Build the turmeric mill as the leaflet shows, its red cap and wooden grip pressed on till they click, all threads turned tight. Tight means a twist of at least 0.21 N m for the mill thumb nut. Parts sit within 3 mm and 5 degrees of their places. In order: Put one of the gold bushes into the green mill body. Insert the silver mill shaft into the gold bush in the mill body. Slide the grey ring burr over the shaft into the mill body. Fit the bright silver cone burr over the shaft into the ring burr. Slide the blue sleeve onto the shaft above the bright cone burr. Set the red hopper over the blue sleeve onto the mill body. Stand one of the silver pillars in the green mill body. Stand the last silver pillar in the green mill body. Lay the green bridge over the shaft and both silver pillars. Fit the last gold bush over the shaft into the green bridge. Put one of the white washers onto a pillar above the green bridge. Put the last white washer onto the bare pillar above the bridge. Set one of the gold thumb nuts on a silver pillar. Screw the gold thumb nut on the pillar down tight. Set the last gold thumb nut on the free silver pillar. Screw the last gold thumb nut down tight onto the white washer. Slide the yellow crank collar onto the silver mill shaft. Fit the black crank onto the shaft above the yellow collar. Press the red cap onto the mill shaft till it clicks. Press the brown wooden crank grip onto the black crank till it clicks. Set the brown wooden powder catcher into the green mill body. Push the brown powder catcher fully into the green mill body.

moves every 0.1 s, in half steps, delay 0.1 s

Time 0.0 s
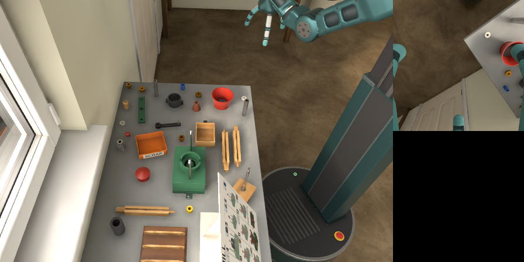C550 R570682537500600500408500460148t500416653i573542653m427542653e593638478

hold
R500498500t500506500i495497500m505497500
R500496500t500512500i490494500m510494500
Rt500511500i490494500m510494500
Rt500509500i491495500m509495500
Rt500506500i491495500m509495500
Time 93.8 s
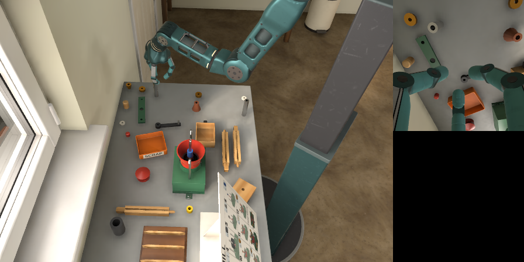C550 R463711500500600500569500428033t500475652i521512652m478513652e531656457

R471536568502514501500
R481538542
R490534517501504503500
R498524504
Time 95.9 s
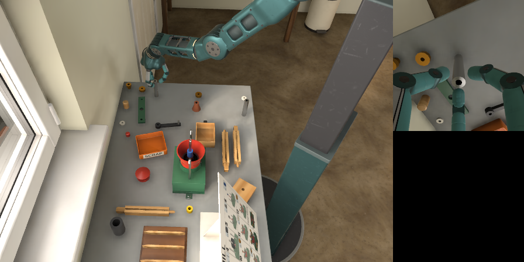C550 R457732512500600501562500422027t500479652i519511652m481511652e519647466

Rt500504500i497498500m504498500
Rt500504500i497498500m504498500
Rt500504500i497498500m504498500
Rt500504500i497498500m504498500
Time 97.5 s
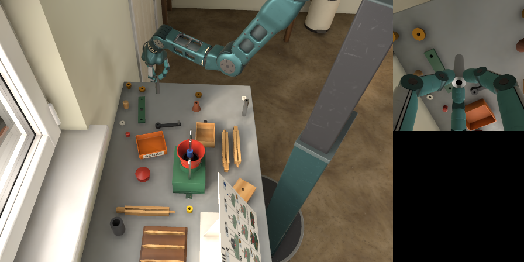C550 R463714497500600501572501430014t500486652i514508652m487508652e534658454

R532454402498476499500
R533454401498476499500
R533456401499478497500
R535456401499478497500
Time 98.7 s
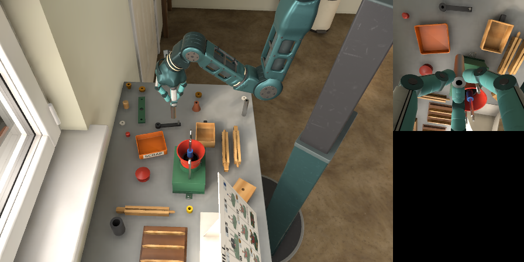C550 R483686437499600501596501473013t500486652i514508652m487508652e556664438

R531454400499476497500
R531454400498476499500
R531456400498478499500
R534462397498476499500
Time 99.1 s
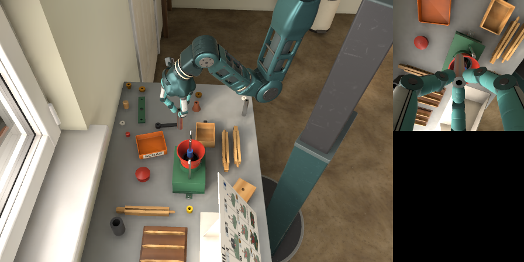C550 R490677417500600501599500490013t500486652i514508652m487508652e553663435

R533472396498476499500
R531492404500478500500
R526508420501482498500
R517522448498488499500
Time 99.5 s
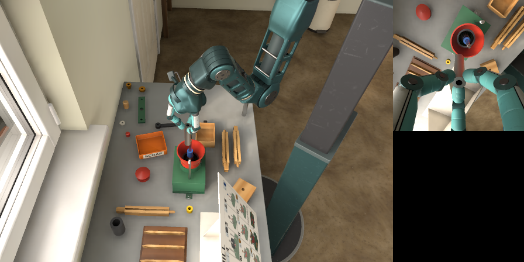C550 R497674397500600502600500505013t500486652i514508652m487508652e550663429

R506528477498494499500
R503524495498498499500
R501512498
hold
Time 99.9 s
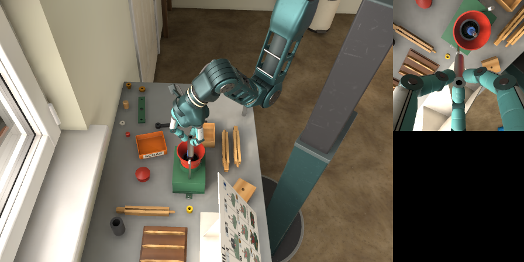C550 R498679394500600501600500508013t500486652i514508652m487508652e553663430

hold
hold
R498510499497500501500
R498520499497500503500
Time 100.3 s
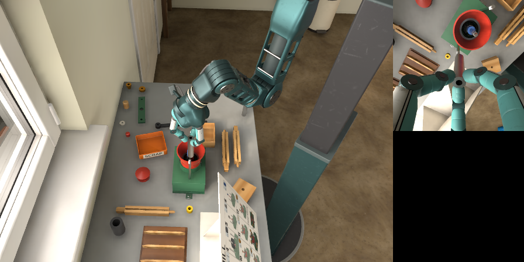C550 R498679394500600500600500508013t500486652i514508652m487508652e553663430

R500522500
R500516500
R500510500
hold
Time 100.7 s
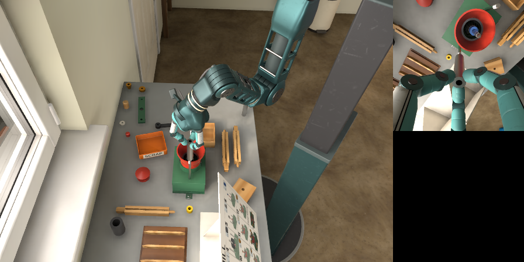C550 R498683394499600499600501508013t500486652i514508652m487508652e555664432

hold
hold
R501500503
R501502503
R500506500
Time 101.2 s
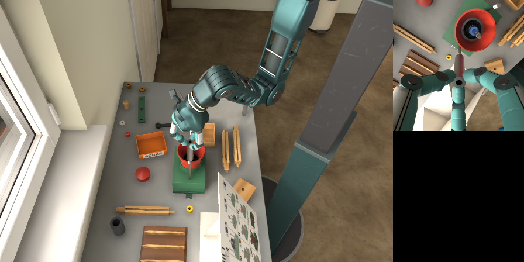C550 R498683394499600499600501508013t500486652i514508652m487508652e556664433

R500508500
R500508500
R500508500
R500512500
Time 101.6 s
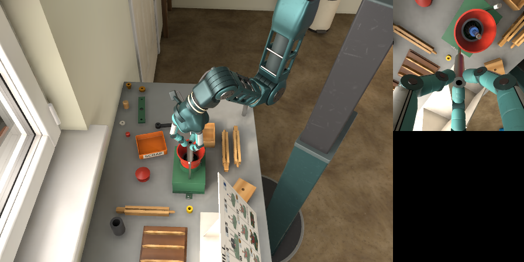C550 R498685394499600499600501508013t500486652i514508652m487508652e557664433

R500518500
R500532500
R500546500
R502560501
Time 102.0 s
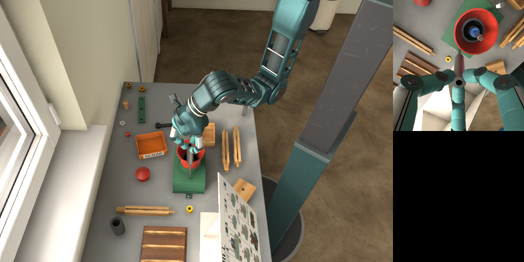C550 R498690394499600499600501508013t500486652i514508652m487508652e559664436

R502570501
R500572500m512492493
R500568500
R500554500
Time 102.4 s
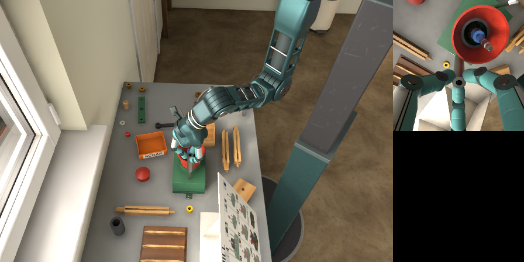C550 R498704394499600499600501508013t500486652i514508652m487508652e563664439

R500538500
R500520500
hold
hold
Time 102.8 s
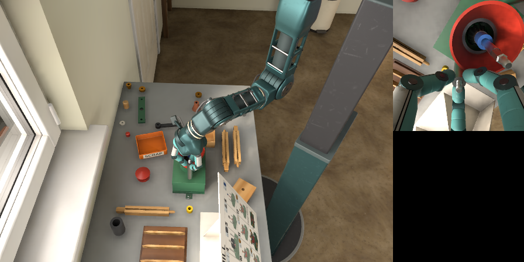C550 R498711394499600499600501508013t500486652i514508652m487508652e564664440

Rt500510495m512492493
Rt500508496i491495495m509494495
R500500500t500503499i497498499m503498499
R500502500t500499500i501500500m499500500
Rt500499500
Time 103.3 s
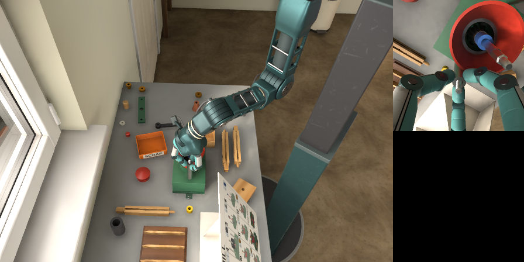C550 R498711394499600499600501508015t500485652i514508652m486508653e564664440

Rt500498500i501501500m499501500
Rt500498500i502501500m498501500
Rt500494500i505503500m495503500
Rt500494500
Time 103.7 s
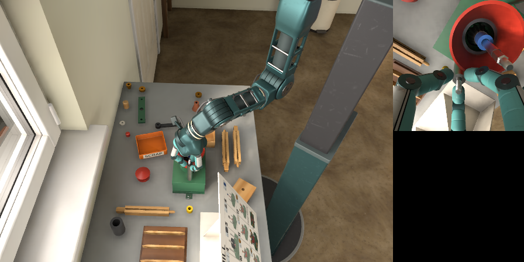C550 R498712394499600499600501508020t500483652i516509652m484509653e564664440

Ri503502500
R500496500t500498500m498501500
R500476500t500497500i502501500m497502500
R499450502m498501500
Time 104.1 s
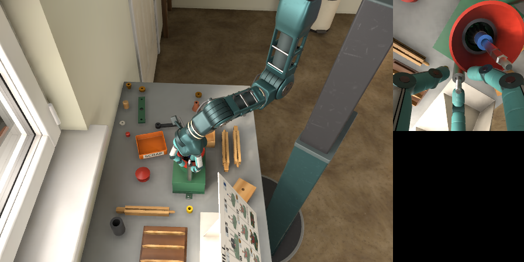C550 R498710394499600499600501508030t500476652i520512652m480512653e564664440

R498422504500502500500
R495408511500508500500
R483426541498528499500
R474456572499550497500
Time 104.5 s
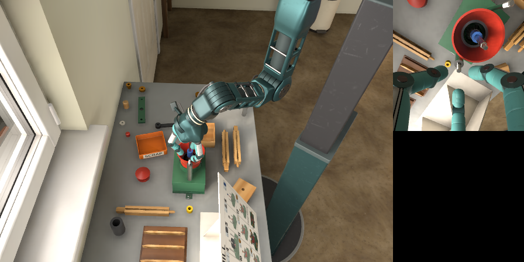C550 R496694397498600498600502500033t500475652i521512652m479512653e560664437

R468492589501564498500
R468520593501568498500
R471538592501570498500
R471544590501570498500
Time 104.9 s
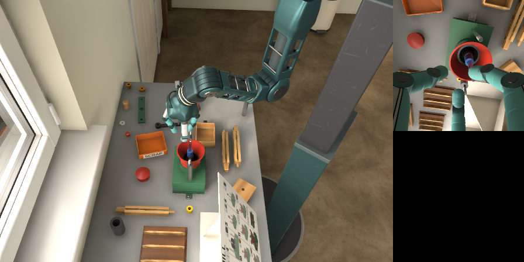C550 R490695416499600498589500455033t500475652i521512652m479512653e560664437

R474548589502568501500
R477548588502568501500
R479546587502568501500
R483544585501568498500
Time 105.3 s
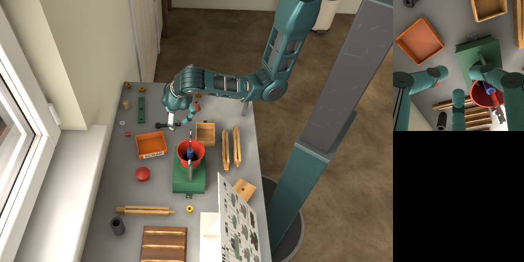C550 R485705434499600498557499418033t500475652i521512652m479512653e557664438

R487544585501568498500
R491542582502568501500
R494536570501566503500
R498532556500566504500
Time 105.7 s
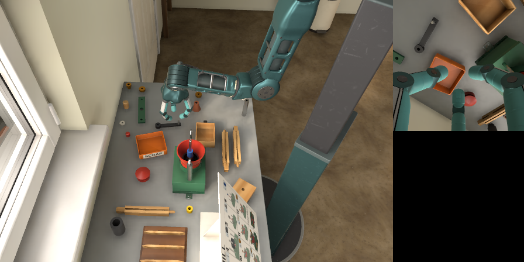C550 R483714450498600498512499401033t500475652i521512652m479512653e552663438

R500528542499568506500
R501526536500568509500
R502526534499566513500
R505526533497564516500
